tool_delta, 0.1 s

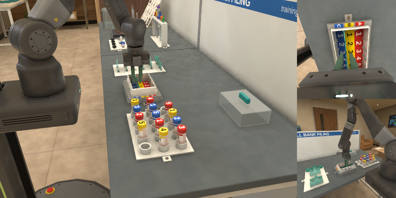R -63 439 1049, 0 100 0, 98 0 18, 18. Base. Camera 502, -1 46 89, 100 3 0

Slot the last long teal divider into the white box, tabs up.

R500500498500500500500 B500500500
